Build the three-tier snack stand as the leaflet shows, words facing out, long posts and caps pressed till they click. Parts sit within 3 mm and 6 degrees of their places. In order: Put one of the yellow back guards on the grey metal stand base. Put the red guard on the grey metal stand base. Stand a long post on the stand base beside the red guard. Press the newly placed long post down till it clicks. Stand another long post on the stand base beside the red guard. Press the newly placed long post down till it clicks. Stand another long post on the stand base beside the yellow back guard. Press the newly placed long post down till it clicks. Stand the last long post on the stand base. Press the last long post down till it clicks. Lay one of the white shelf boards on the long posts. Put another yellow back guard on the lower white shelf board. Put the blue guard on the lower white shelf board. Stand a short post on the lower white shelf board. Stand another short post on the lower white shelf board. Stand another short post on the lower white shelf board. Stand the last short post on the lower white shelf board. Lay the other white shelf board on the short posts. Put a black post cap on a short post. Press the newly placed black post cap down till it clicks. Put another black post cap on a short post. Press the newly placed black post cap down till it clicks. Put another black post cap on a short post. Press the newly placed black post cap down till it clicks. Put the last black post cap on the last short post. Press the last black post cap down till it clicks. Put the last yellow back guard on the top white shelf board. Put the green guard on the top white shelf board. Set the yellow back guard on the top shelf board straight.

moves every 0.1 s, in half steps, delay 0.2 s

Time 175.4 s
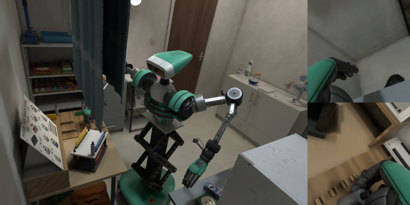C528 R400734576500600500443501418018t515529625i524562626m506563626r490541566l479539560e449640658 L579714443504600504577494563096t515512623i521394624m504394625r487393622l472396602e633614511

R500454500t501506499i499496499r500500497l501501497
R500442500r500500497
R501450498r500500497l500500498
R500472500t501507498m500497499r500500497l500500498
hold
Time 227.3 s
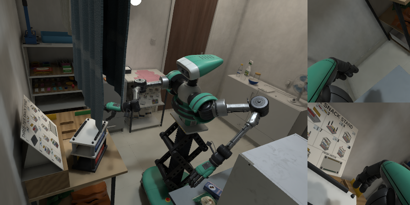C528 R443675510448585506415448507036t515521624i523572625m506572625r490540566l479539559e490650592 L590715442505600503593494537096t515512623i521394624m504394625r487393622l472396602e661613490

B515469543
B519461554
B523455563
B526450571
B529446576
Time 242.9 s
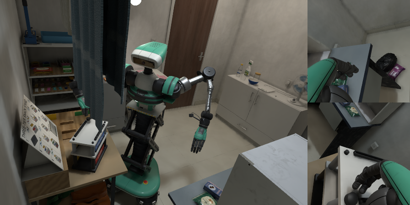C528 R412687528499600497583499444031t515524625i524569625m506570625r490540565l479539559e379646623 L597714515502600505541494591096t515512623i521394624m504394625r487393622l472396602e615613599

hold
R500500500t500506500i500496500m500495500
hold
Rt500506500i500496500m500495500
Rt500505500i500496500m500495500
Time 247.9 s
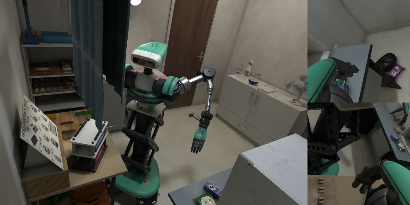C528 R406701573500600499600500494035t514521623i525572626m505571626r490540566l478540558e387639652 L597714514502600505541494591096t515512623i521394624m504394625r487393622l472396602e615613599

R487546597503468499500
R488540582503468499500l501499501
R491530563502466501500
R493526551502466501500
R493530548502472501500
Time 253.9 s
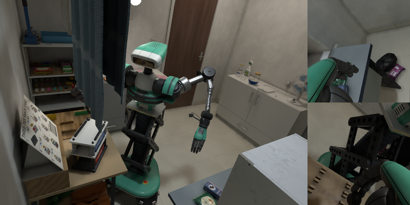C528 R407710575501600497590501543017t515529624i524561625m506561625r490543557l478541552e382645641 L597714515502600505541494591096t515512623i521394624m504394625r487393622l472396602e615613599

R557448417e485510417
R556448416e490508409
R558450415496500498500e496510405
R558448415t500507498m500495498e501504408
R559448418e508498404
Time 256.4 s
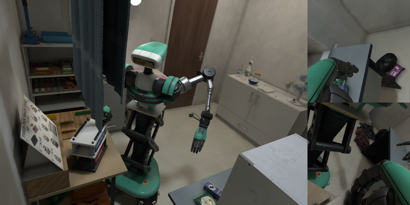C528 R441690525507600494590497543017t515529624i524561625m507561625r490543557l478541552e385651590 L597714514502600505541494591096t515512623i521394624m504394625r487393622l472396602e615613599

hold
R500500500t500505499i500498500m500496499
Rt500502500i500499500m500499500
Rt500499500i500501500m500501500
Rt500499500i500501500
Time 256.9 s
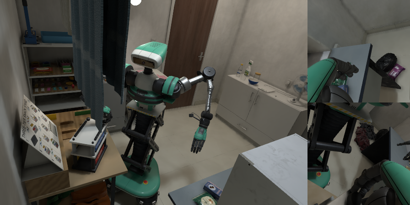C528 R441691525507600494590497543017t514529624i524561625m506561625r490543557l478541552e385651590 L597714514502600505541494591096t515512623i521394624m504394625r487393622l472396602e615613599

Rt500498500i500502500m500502500
Rt500498500i500503500m500503500
Rt500495500i500506500m500507500r500499501l500500501
Rt501497500i500506500r500498504l500500503
Rr500499504
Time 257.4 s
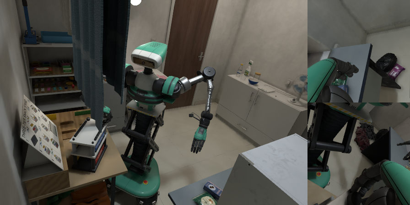C528 R441691525507600494590497543022t514526625i524564625m506564626r490543557l478541552e385651590 L597714514502600505541494591096t515512623i521394624m504394625r487393622l472396602e615613599

Rl500500503
R500498500r500500502l501498503
R498488499501498503500r500500502l501498503
R498478499503498504500t500501500l501499503
R499474497508500506500r500500502l500500502
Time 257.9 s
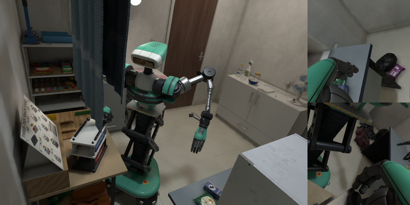C528 R441691525507600494590497543031t515523625i524570625m506569626r490541562l478540557e385651590 L597714514502600505541494591096t515512623i521394624m504394625r487393622l472396602e615613599

R499476497511502510500e508478477
R499484497507500508500r500500502
hold
Rr500499501
Rt500504500i500497500m501496500
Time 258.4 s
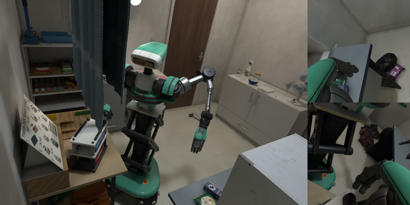C528 R440686525500600499590500544031t515524625i524570625m506569626r490541565l479539560e386648586 L597714514502600505541494591096t515512623i521394624m504394625r487393622l472396602e615614599

Rt500506500i500495500m501494500
Rt500506500i500495500m500494500
Rt500505500i500495500m500494500
Rt500505500i500495500m500494500
Rt500505500i500495500m500494500
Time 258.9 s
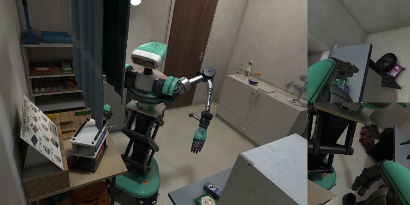C528 R440686525500600499590500544020t515529625i524565625m507564626r490540566l479539560e386648586 L597714514502600505541494591096t515512623i521394624m504394625r487393622l472396602e615614599

Rt500505500i500494500m500494500
Rt500505500i500494500m500494500
Rt500505500i500494500m500494500
Rt500506500i500494500
R500500500t500505498i499497499m500496498
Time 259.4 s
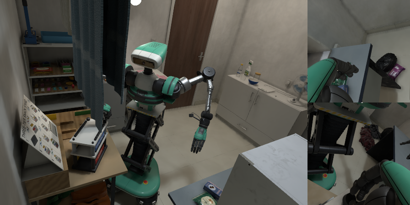C528 R440686525500600499590500544004t515537625i524557626m507555626r490540566l479539560e386648586 L597714514502600505541494591096t515512623i521394624m504394625r487393622l472396602e615614599

R500504500t502518493i498490496m499491495r500500498l500500498
R500510500t504532484i496484493m498485491r500500497l501500497
R502512501t503525489i497488495m498489494
R502510501t501514494i497493497m499493496r500500497l501501497
R500506500t500502499i497498499m501500500r500500497
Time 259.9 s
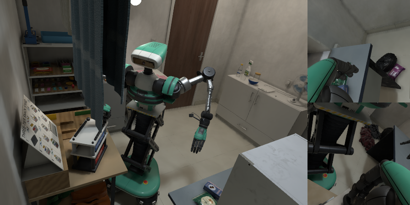C528 R440687525500600499590500544000t516545623i525550625m506549625r491540564l479539558e386648586 L597714514502600505541494591096t515512623i521394624m504394625r487393622l472396602e615614599

Rt502516492i496490496m500494496l500500498
Rt504530482i494482491m499486491r500500497l500500498
Rt505535477i493478489m499484489l500500498
Rr499501497l500501498
R498508499l500501498
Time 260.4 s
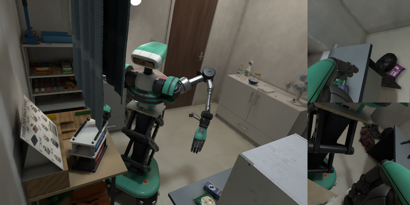C528 R440687525500600499590500544000t515550622i524551625m505545623r491540559l479540554e386648586 L597714515502600505541494591096t515512623i521394624m504394625r487393622l472396602e615614599

R498514499t505529481i494481490m499487492
R498520499t504527483i494482491m499488493r500502499l500501499
R499526497t504524485i494483491m499492495
R497530496t503520489i494485493m500496498
Rt503520488m499495497r500500501l500500501
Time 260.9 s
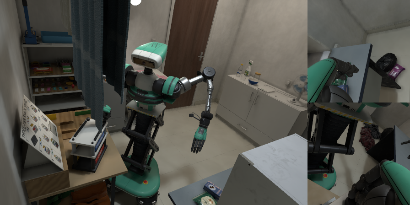C528 R441688526501600499590500544000t516554620i525550625m505540619r490542556l478541551e386649587 L597714515502600505541495591096t515512623i521394624m504394625r487393622l472396602e615614599

Rt504525483i493485492m499493496
Rt504522485i493488494m499495498r500501500l501500500
Rt504522484i493487492l500500499
Rt504522485i494486493l500500499
R495522493t504522484i494486492m499495497
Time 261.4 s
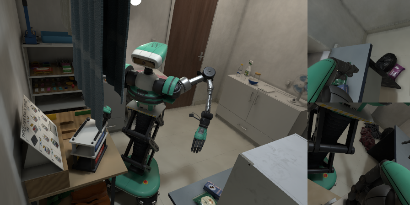C528 R441690526501600499590500544000t516558618i525546623m505538617r490543557l478542551e386649587 L597714515502600505541495591096t515512623i521394624m504394625r487393622l472396602e615614599

R495528493t504523484i494485492m499494497r500500499
R493530492i494484491
Rt504516490i497488493m499499500r499501498l500501498
Rt504509495i498493495m499503502r499501498
Rt503501500i500495498m499507504r500501498l500501498
Rt503493504i502499501m499511507r500501498l500501498
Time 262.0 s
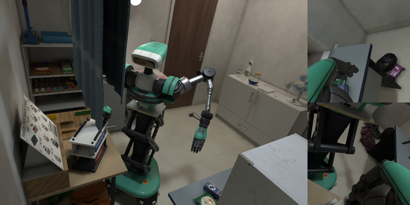C528 R441690527500600499590500544000t514558618i521547623m504537615r490544555l478542550e386650587 L597714515502600505541495591096t515512623i521394624m504394625r487393622l472396602e615614599

Rt501485506i501504502m498515509l500501499
R497514494t501498501i498496499m498509508r500499502l501499503
R498504499t503511492i495487494m499501504r500499503l501498504
R500490500t505520484i493482490m498497501
R500476500i493485492m499496500l501500501
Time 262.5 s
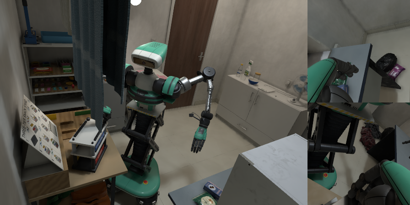C528 R441690526501600498590500544000t516559617i526550624m505538613r490544554l477543549e386650587 L597714515502600505541495591096t515512623i521394624m504394625r487393622l472396602e615614599

R500462500t502519486
R502458501i495483491r500500499l500500499
R502470501
R500488500m500497499
hold
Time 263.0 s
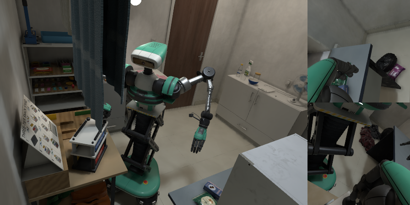C528 R441684526500600499590500544000t515562615i522547623m504536615r490543557l478542551e386648587 L597714514502600505541494591096t515512623i521394624m504394625r487393622l472396602e615614599

Rt504516489i496485492m499499499r500501499
Rt503511493i498488493m499501499r500501498l500501499
R497504496t501503499i500494496m499506502r500500501l500500501e501494498
R494510490t500484507i503506499m500518506r500496504l501499504
R494508490t499469511i505515501m498525508r500496507l501497506
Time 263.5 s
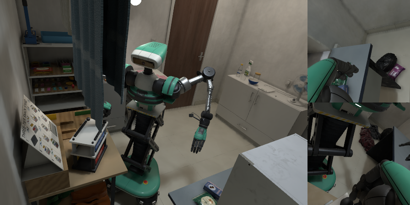C528 R441683526500600499590500544000t515562615i521547623m504535615r490544555l478542550e386647587 L597714514502600505541494591096t515512623i521394624m504394625r487393622l472396602e615614599

Rt498467511i503517502m499522506r500499506l501498508
Ri503514502m500516504r500500504
Rl501499502
Rt500495500i499502500m500502501r500500502l500500501
Ri498500501m501500501r500500502
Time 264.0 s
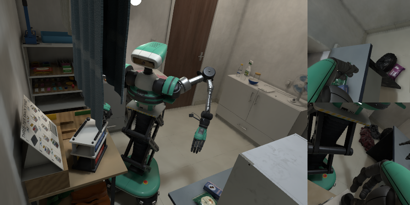C528 R440684525501600499590500544012t513535626i527562623m504562623r490540563l479539559e386647586 L597714514502600505541494591096t515512623i521394624m504394625r487393622l472396602e615613599

Rm501499501r500500502
R500506500t501500499i499499501m501499501
R500512500t501508500i499503501m501502501
R499512502t501509500i499499501m501498501
Rt501509499i499498500m501497500
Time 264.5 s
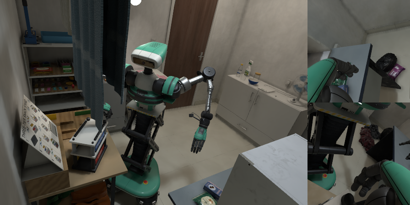C528 R440685525500600499590500544018t514530625i525564624m505564624r490540566l478539560e386648586 L597714514502600505541494591096t515512623i521394624m504394625r487393622l472396602e615613599

Rt501508498i499496500m501496500
Ri499496500m501496500
Rm500496501
Rt500501500i500496500m500495500
Ri500496500m500495500
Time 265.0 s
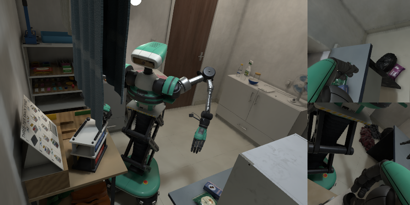C528 R440686525500600499590500544002t515543624i523561625m507559625r490540566l478539560e386648586 L597714514502600505541494591096t515512623i521394624m504394625r487393622l472396602e615613599

Ri500496500m500494499
R500504500t500498500i500496500m500495500
R500510500i500496500
R500512500i500496500
R500512500t500504499i500499500m500498499
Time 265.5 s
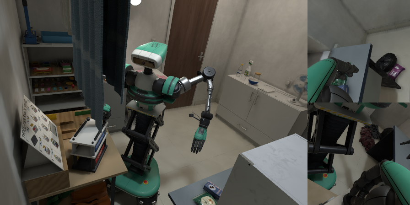C528 R440686525500600499590500544000t515542624i524555625m506552626r490540566l478539560e386648587 L597714514502600505541494591096t515512623i521394624m504394625r487393622l472396602e615613599

Rt502518494i498494497m499493496r500501499l501500498
Rt504532485i497487494m498486492r500500497l501500497
Rt503526487i498489495m499488493
Rt501517492i498493497m499492496r500500497l501500497
R498508499t501516493i497492497r500500497
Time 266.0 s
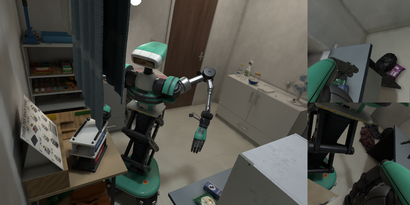C528 R440687525501600499590500544000t516545624i523552625m506549624r490540564l479539558e386649587 L597714515502600505541494591096t515512623i521394624m504394625r487393622l472396602e615613599

R500512500t502515493i497491496m501496498r500500497l500500498
R501520498t502517492i497490496m500495497r500501498l500501498
R501522498m499494497
Rt501519491i496489495m499494496l500501499
Rt502520490i497488495m500494496
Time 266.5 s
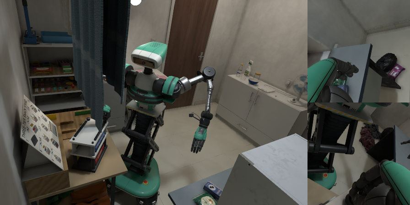C528 R440688525501600499590500544000t517548622i524553625m506545623r491540560l479540554e386649587 L597714515502600505541494591096t515512623i521394624m504394625r487393622l472396602e615613599

Rm500494496r499501499
Rt502521489i497487494m499493496
Rt501522489m498493496
Rt501523488i495486494
R499528497t502524487i495485494m498492495
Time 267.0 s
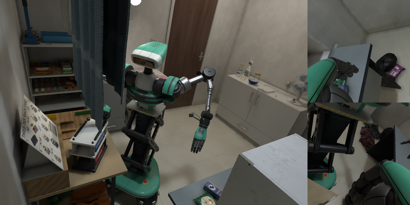C528 R440688525501600499590500544000t518548622i525554625m507545622r490542559l479541553e386649587 L597714515502600505541494591096t515512623i521394624m504394625r487393622l472396602e615613599

R500532496t502525486i495484493m500492495
R500534496i495483493l500500499
Rt503526485i495483492r500501499
Rt504526484m500494496
Rt506527484i499481491l500501499
